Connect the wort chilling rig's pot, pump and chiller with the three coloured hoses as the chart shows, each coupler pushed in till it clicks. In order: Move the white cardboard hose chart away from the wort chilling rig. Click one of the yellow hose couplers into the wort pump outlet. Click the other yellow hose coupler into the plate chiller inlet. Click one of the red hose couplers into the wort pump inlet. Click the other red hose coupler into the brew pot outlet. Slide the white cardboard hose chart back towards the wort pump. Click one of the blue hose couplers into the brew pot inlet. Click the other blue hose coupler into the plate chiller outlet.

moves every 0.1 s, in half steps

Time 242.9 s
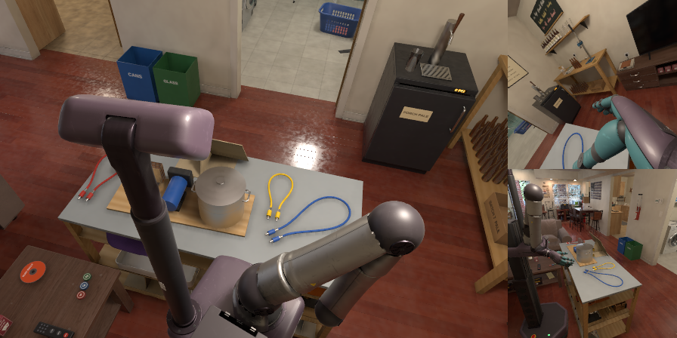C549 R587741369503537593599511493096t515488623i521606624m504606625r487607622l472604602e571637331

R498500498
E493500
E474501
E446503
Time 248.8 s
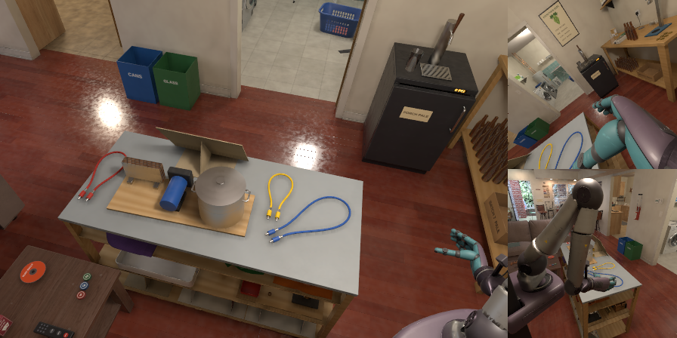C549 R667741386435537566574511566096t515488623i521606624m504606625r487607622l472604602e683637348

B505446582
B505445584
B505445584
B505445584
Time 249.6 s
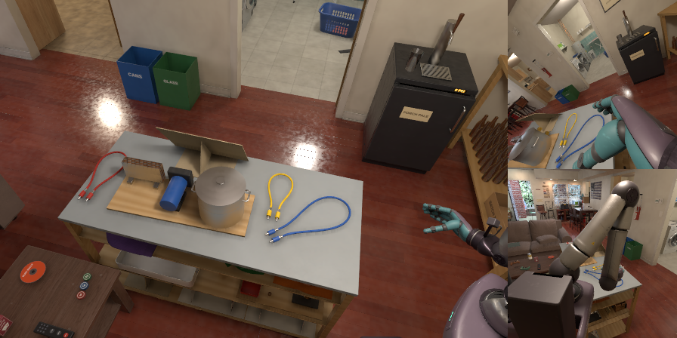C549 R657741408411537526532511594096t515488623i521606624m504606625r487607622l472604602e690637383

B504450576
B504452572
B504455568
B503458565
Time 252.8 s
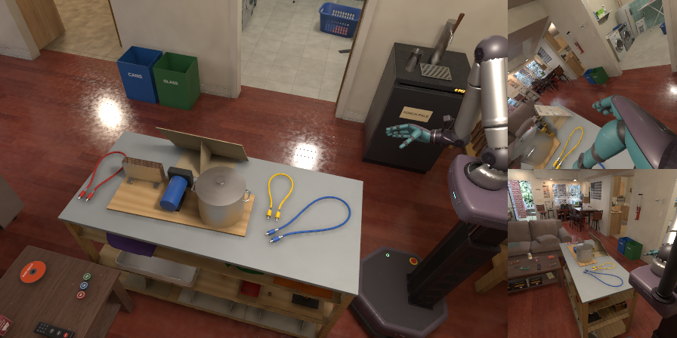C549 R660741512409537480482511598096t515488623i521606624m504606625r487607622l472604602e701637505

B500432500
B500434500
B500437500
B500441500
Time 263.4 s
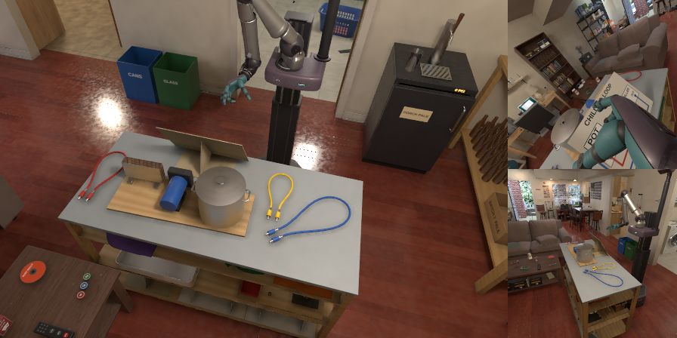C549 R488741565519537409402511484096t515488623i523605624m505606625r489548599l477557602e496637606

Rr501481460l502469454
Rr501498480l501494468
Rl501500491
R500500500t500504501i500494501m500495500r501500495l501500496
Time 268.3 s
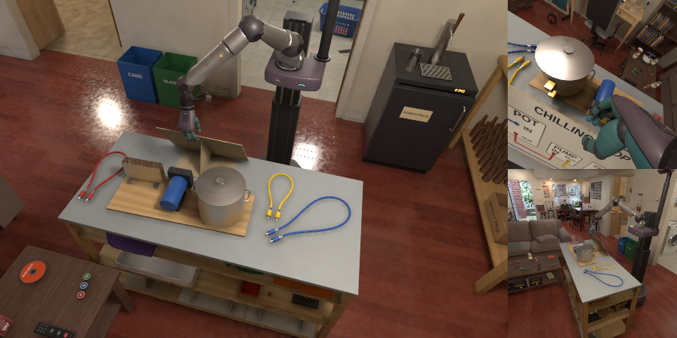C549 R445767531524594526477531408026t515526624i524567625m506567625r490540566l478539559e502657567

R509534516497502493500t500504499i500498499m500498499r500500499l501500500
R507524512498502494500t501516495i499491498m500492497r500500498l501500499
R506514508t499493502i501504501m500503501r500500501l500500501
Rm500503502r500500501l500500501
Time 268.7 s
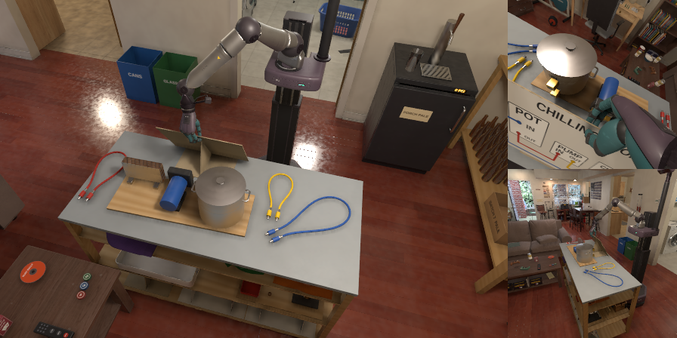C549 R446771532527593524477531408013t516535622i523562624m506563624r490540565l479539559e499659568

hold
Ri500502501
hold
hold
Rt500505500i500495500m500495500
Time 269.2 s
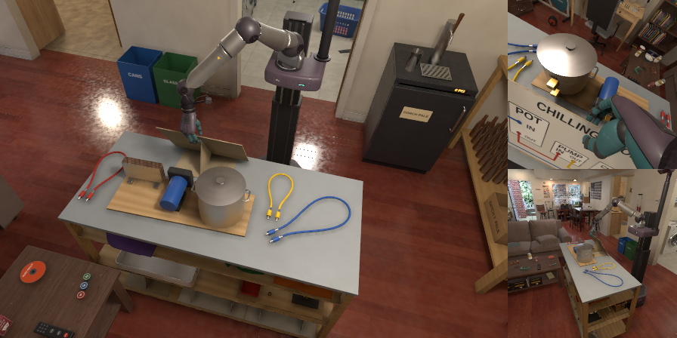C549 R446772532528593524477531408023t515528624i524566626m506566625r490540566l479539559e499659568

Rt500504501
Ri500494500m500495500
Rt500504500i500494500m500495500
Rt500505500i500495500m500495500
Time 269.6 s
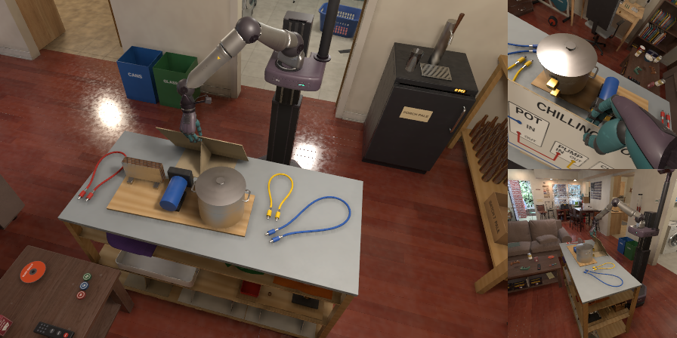C549 R446772532528593524477531408011t515533625i524559626m506559626r490540566l479539559e499659568

Rt500506500i500494500m500495500
Rt500505500i500494500m500495500
Rt500505500i500494500m500495500
Rt500506500i500499500m500495500
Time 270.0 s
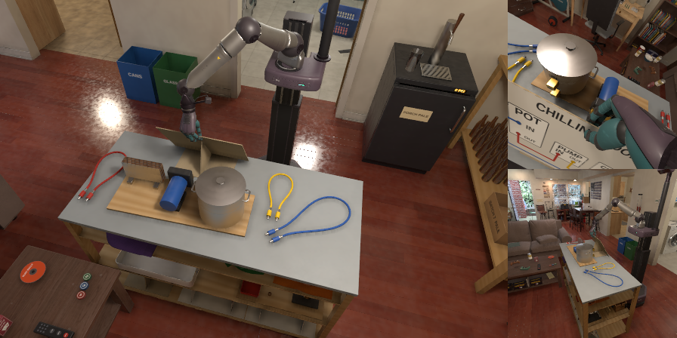C549 R446772532528593524477531408001t515538625i525554626m506554626r490540566l479539559e499659568

Rt501506498i499496498m500498498
Rt502518493i497490496m500493496r500501498l500501498
Rt503528486i496485493m499488492r500500497l501500497
Rt504530485i495483493m499486492
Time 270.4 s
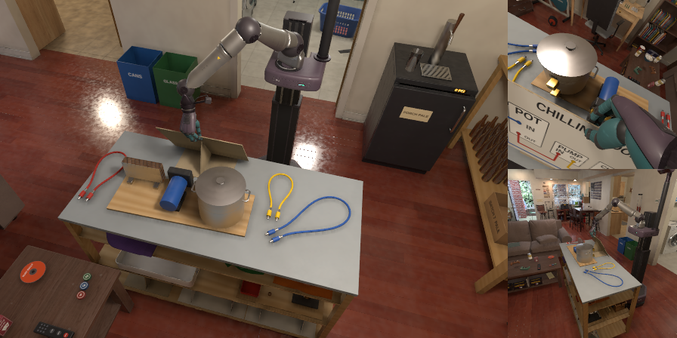C549 R446772533528593524477531408000t515541624i524553626m506553625r490540564l479539557e499659568

Ri495482492m499485492r500500497l501501498
Rr500500497l501500498
Rl500500498
Rr500500497l500500498
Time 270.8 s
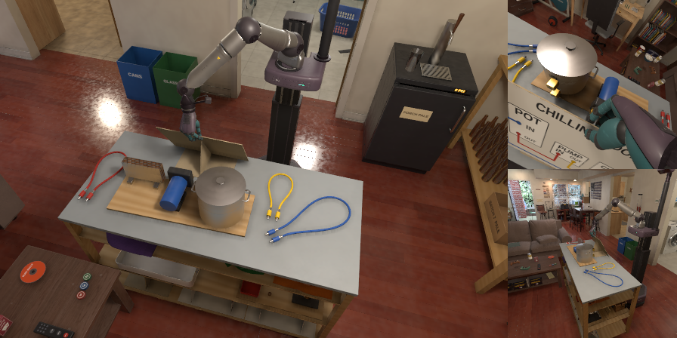C549 R446772532528593524477531408000t515540624i526552626m502551625r490540561l479539555e499659568

hold
R503498503t503531485i494485493m503488493r500501497l500501498
R505494511497500503500
R507488523494498507500
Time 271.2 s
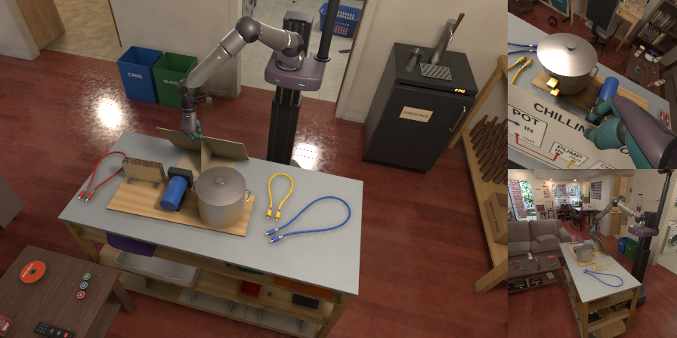C549 R446771533527593524476530408000t517539625i528551625m509551625r490541558l479540553e500659568

R512480539489498511500t500531485i492484493m497489494r499501498l500501498
R515474552486498514500
R518470564483498516500
R521468571481498517500t502530485m497487492r500502499
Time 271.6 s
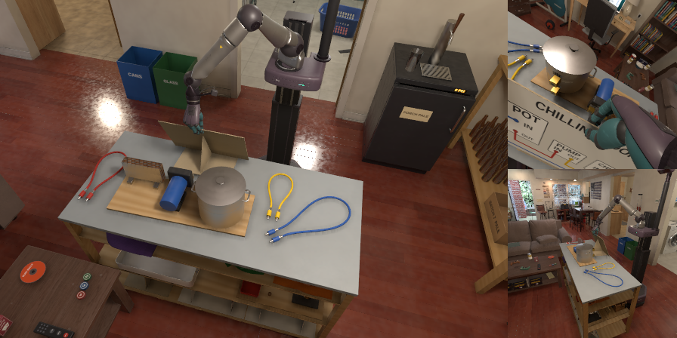C549 R448767541519597516476521405000t515541624i521552626m508552625r490542556l478541551e501650574

R522470575480498515500e496438580
R520470576479498511500
R519464572477498507500
R523456560477500507500
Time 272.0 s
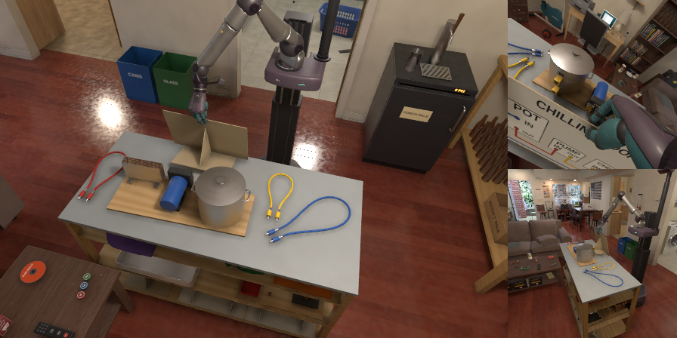C549 R451762553512599504476507403000t515540624i521552626m507552625r490543556l478541551e500640588

R545450531479500507500
R574452502484500504500
R606466478488500503500
R623480469
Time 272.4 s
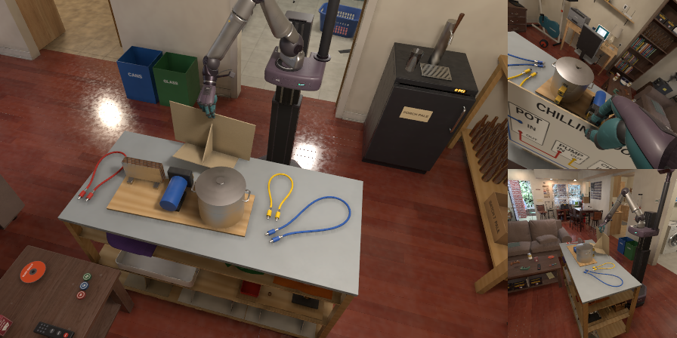C549 R464755553509599495475497403000t515540624i521552626m507552625r490543556l478541551e506632596

R634490464496500500500
R637494465496500500500
R639496464
R640498466496498502500
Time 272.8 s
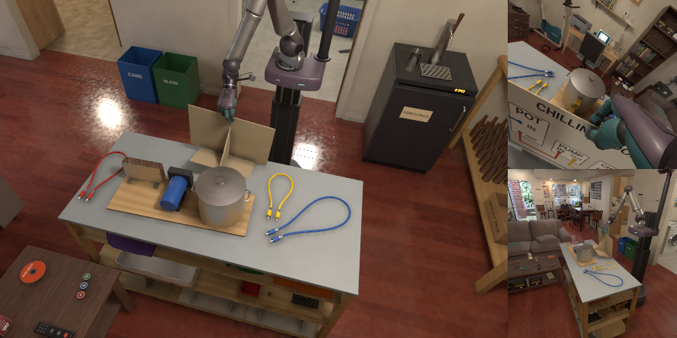C549 R486755546509599492475495403000t515540624i521552626m507552625r490543556l478541551e516626597

R640498468
R639498471496500502500
R640498473
R639500475496500500500
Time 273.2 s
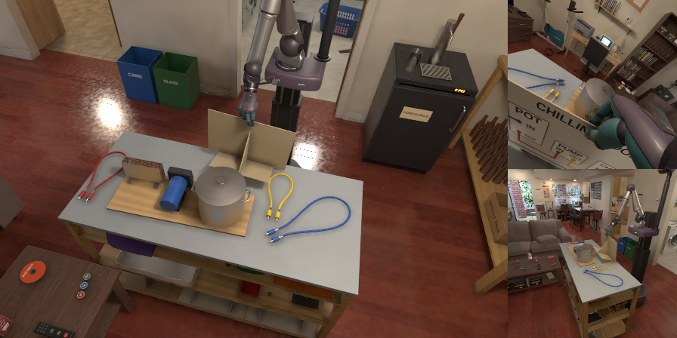C549 R510755540508599491476493403000t515540624i521552626m507552625r490543556l478541551e526623594

R640500477
R639500480
R639500482498500501500
R640500483496500502500
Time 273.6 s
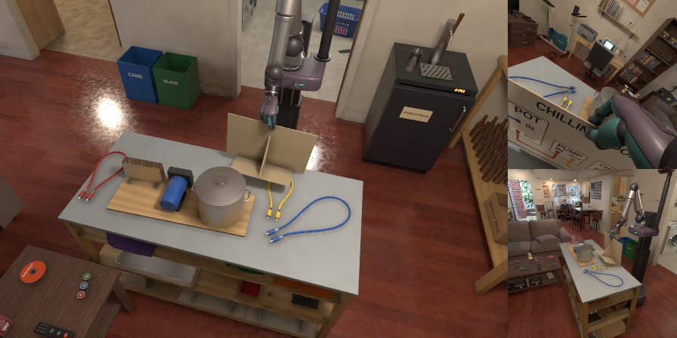C549 R533755535508599489476492403000t515540624i521552626m507552625r490543556l478541551e539622590

R639500486
R639500486
R640502488497502499500
R641502490t502529485m498486492
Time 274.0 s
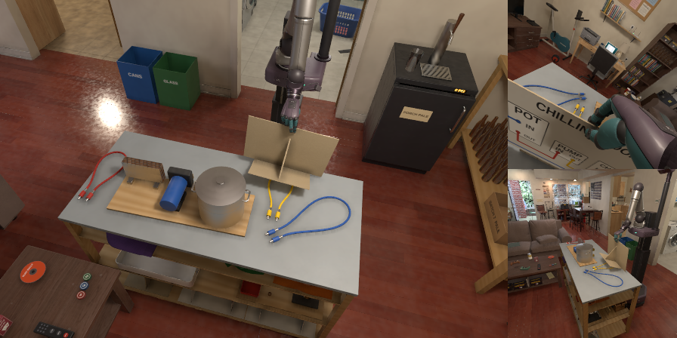C549 R557755532508599488476490403000t515540624i521552626m507552625r490543556l478541551e554622587

R640502492497500499500
R640502494498500501500
R641502496498500501500m502488494
R642502498
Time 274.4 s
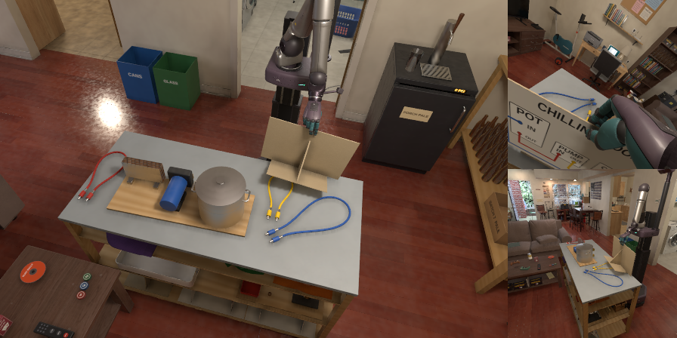C549 R581756530507599487476489404000t513541624i521553626m505553625r490543556l478541551e570624587

R641502500497500499500
R640504503t503528486m499486492
R636504505i499484493m498485491
R632504504498500501500
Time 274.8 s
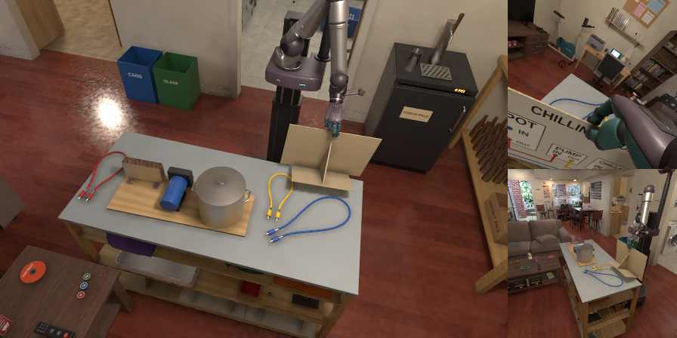C549 R605757529508599486476488404000t515540624i526551626m508553626r490543556l478541551e584627590

R621504504t502529486i497487494m497484490
R607504508i495495498
R589502507
R572502507t506529486i497491496m500484491
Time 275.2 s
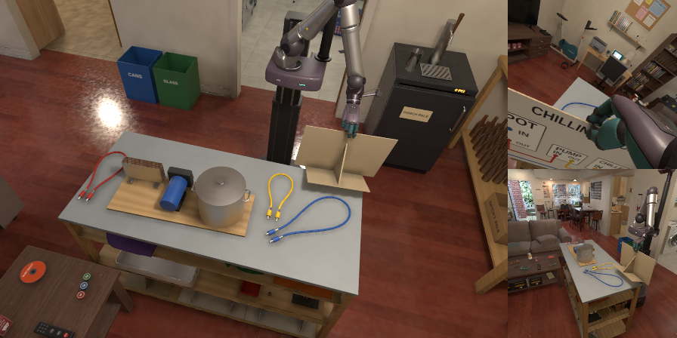C549 R622758530507599485476487404000t513541624i525553626m504553626r490543556l478541551e592631590

R556502505i496487494
R543500504
R525500503
hold
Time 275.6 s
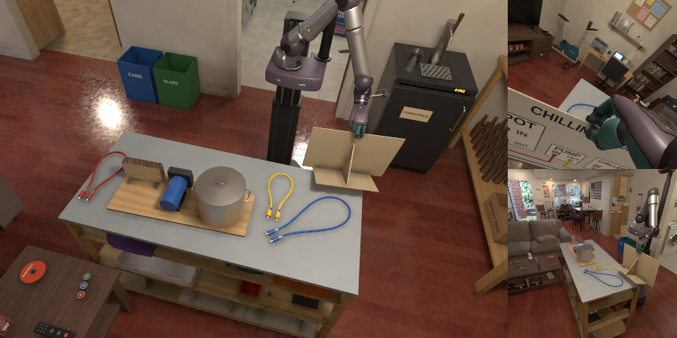C549 R630758530507599485476487404000t513541624i526552626m504554626r490543556l478541551e595633589

R501498502
hold
hold
hold
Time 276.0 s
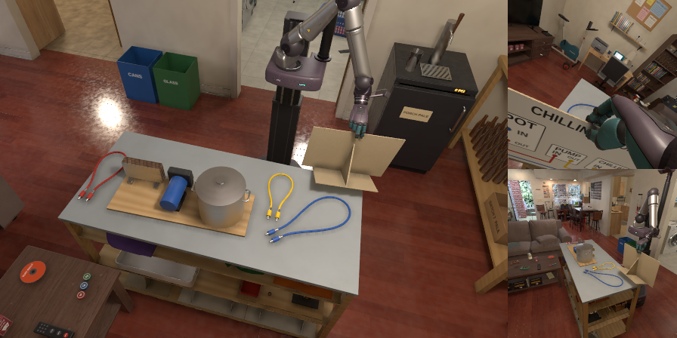C549 R630758530507599485476487404000t513541624i526552626m504554626r490543556l478541551e595634589

hold
R496498502
R494498500
hold
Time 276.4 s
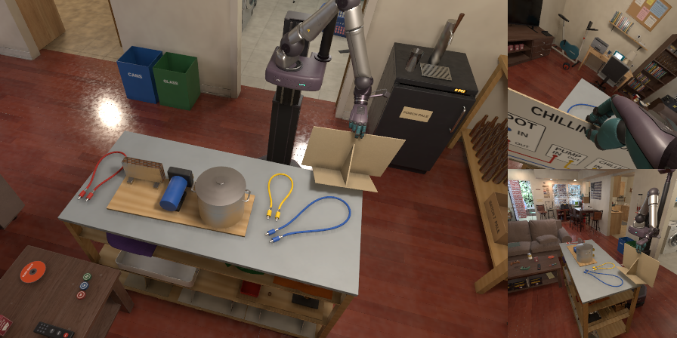C549 R629758530507599485476487404000t513541624i526552626m504554626r490543556l478541551e595634589

hold
hold
hold
R500506506500504500500t506528486i494487494
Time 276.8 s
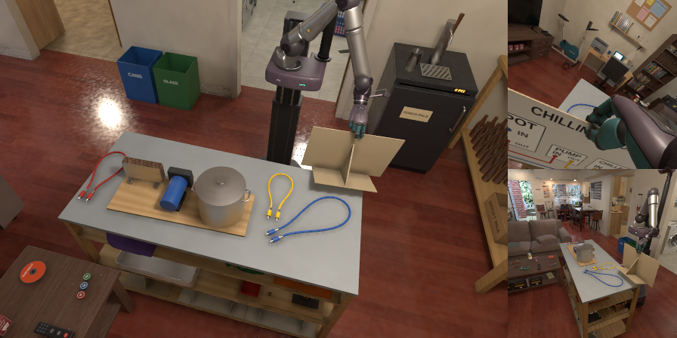C549 R629758530507599485476487404000t513541624i526552626m504554626r490543556l478541551e595633589

R502514510502508499500
R503526514502512499500i495485493m501484490
R503530514504512498500t507528487i497483493
R502534510506512498500
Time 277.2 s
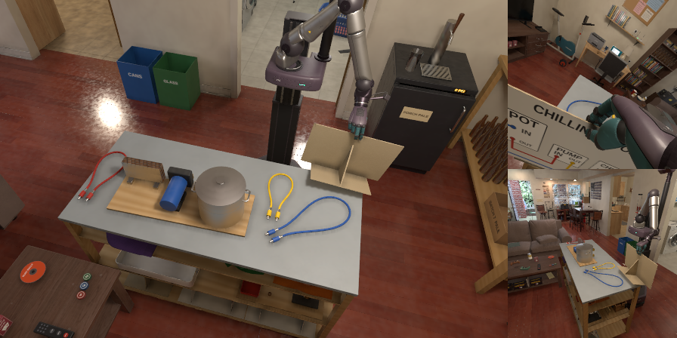C549 R630763532507599487470489405000t515540624i527551626m505553625r490543556l478541551e598636588

R498532501507512497500i494485493m500485491
R491524478512508497500t505529486i493488495
R486514456517504495500
R483508442520502492500t507529486i498484492
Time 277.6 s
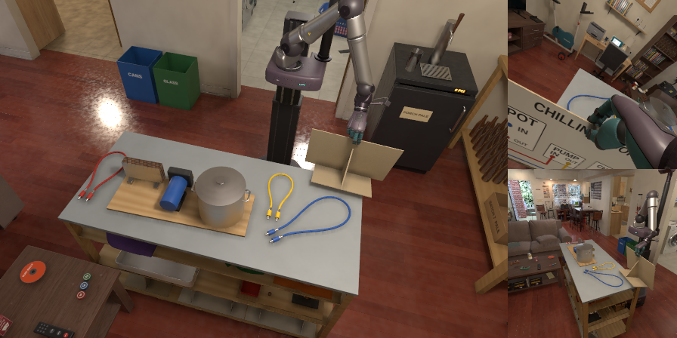C549 R629767528509599494465497406000t514541624i524552626m505553625r490543556l478541551e598639583

R484506440520500492500
R484506446520500492500i495486493
R486506450519500494500i492488495
R487508453518500492500
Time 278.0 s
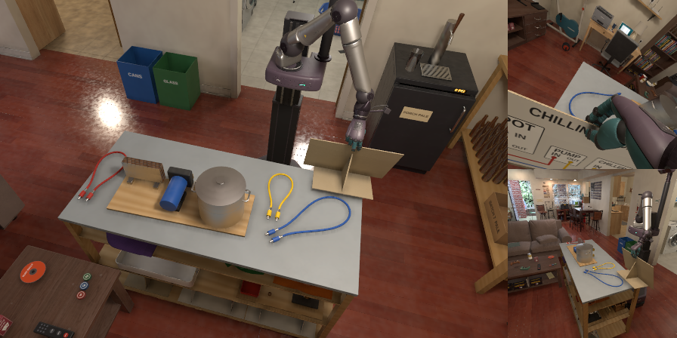C549 R627768518513599506465510407000t514541624i525552626m505554626r490543556l478541551e590640574

R486508456518500492500i493486494m500484490
R487508458518500492500t507528486i495484492
R488508460518500492500
R488510461518500492500e453528450
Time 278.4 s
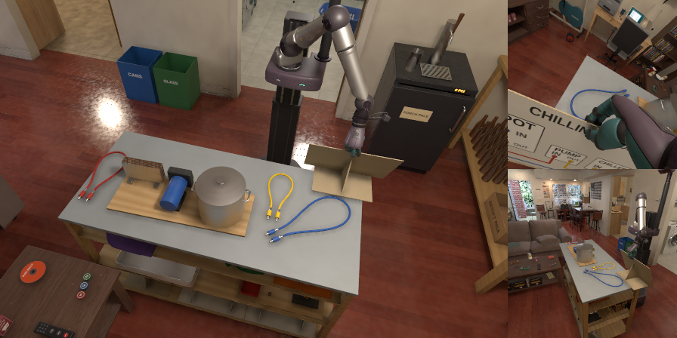C549 R625770512517597517466522409000t515540624i528550625m506553625r490543556l478541551e582644565

R488510466517500493500i492487494
R491506473513500495500
R492504482509500496500
Rt507528487i497483492
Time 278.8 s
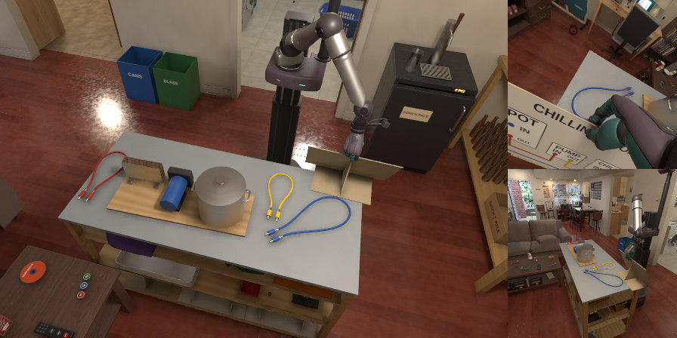C549 R624772507520595524467530411000t514541624i520553626m505553625r490543556l478541551e575648559

hold
hold
Rt505529486i493486493
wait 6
Rt502516494i495492497m500492496
R499496503t500499500i500499500m500499500
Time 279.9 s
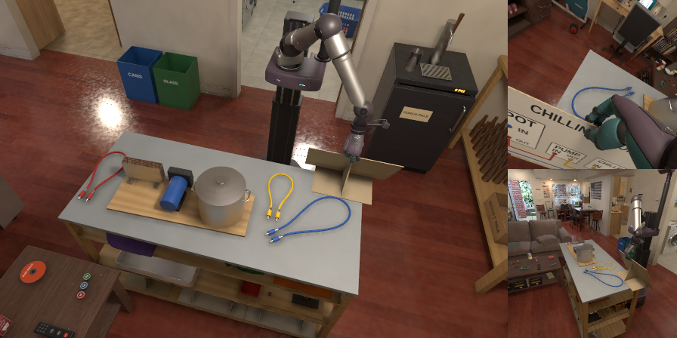C549 R624772507520595525467530411000t516540624i527551625m506553625r490543556l478541551e575648558

R499494503t500498500i501502500m500502500
Rt500496500i502505500m499504500
Rt500491500i501512500m500511500r500499502l500499501
R499496503t500485499i498518499m500515499r500497503l500498505
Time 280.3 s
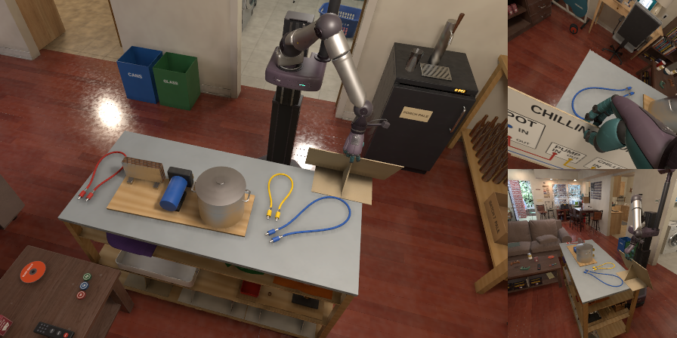C549 R624771507520595525467530411007t516535624i529556626m505558626r490543556l478541551e574648558

R496482500t499489500i497513500m501511500r500499505
R488466492500502500500r500499503
R469456482497508499500t500499500i497501500r500501505
R447458472496518500500r500499505l501500502
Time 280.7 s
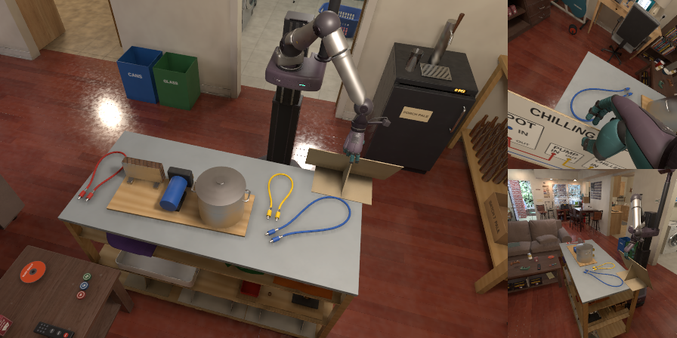C549 R622767505521595524465530411030t515524624i526569625m506569625r490541561l478539556e572646559

R422470458492530501500t500501500r500499505
R407484447489540500500e488488507
R401510448487546501500l500500502e503500503
R400532457487548501500e520510496
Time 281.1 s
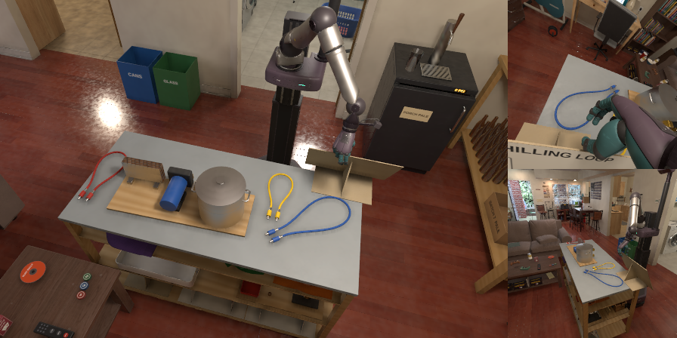C549 R608764497524596514448525418029t515525624i524569625m506569625r490540566l479539558e569643560

R403554469486548502500l500500502e533522491
R406564476484548502500
R407568480484546502500
R407568478484546502500
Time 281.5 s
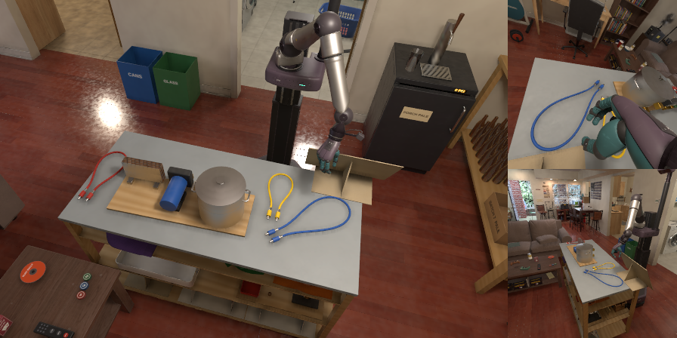C549 R593774491525597499427519434029t515525624i524569625m506569625r490540566l478539559e575648558

R407570478484548504500
R407570478485548506500
R409570479486548508500e544574471
R407570480486548508500
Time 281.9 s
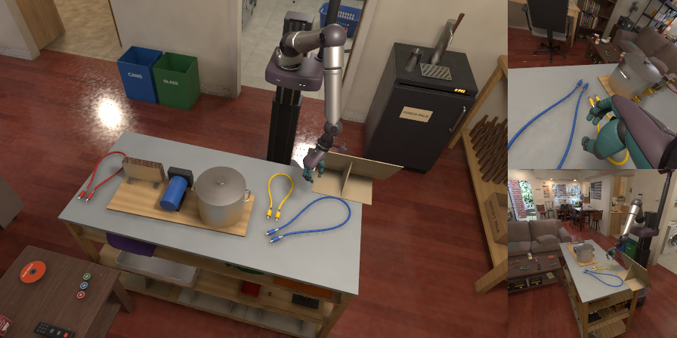C549 R577786487520597485411512456029t515525624i524569625m506569625r490540566l478539560e581658554

R409570479487548510500
R408572477487548510500
R408572477487548512500
R408572477487548512500
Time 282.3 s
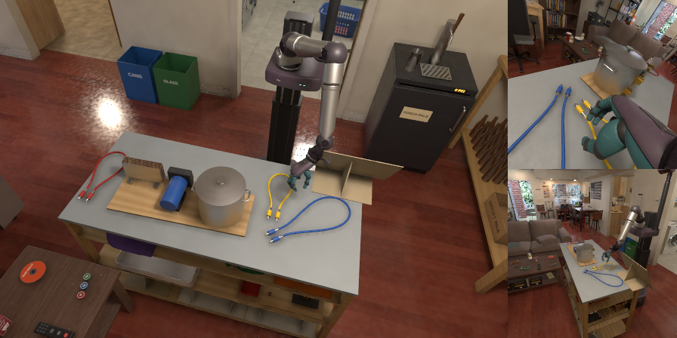C549 R561799482509596474402504481029t515525624i524569625m506569625r490540566l478539560e584672547

R410570476487546512500
R411570478489546511500e477604466
R413568477489546511500
R420564479491544510500
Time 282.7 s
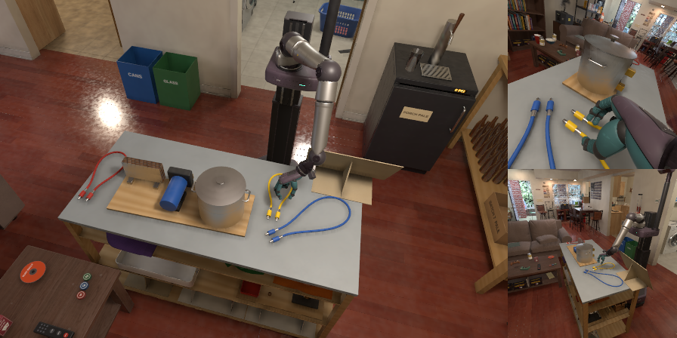C549 R546811477495594467400497508029t515525624i524569625m506569625r490540566l478539560e580689542

R431552481493536509500
R446538485494528507500
R466520492495516504500
R484508498
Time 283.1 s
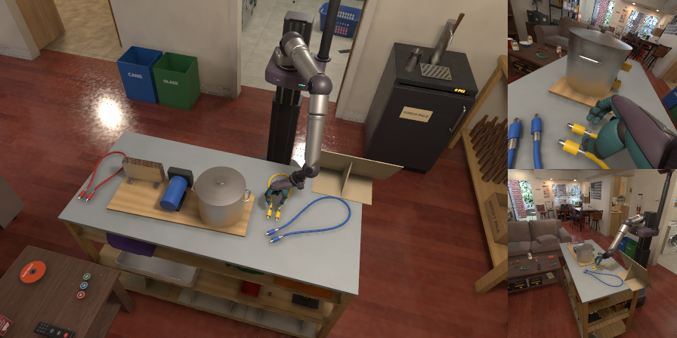C549 R535818474484593466404494527029t515525624i524569625m506569625r490540566l478539560e574702539

hold
hold
hold
R489516494500498500500t500499500
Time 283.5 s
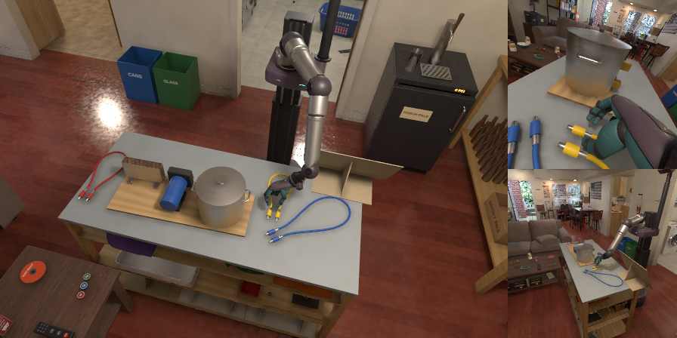C549 R535819474484592465404493527029t515525624i524569625m506569625r490540566l478539560e574702539

R479532485500494500500
R475546482500492500500
R478546483
R487542490500496500500
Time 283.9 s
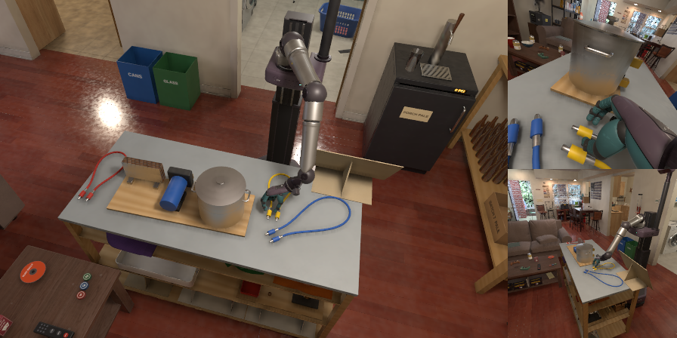C549 R531826471485593465403493524030t515524624i524569625m506569625r490540566l478539560e570710538

R491536495
R496530500
R496524502
R499514503
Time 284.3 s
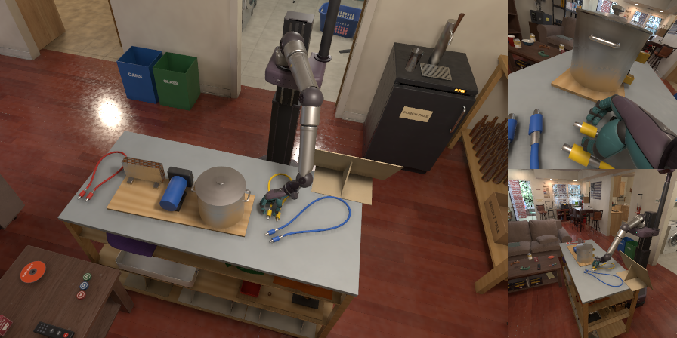C549 R531831470485593465403493523030t515524624i524569625m506569625r490540566l478539560e568717539

Re506512504
Rm500501500
hold
hold
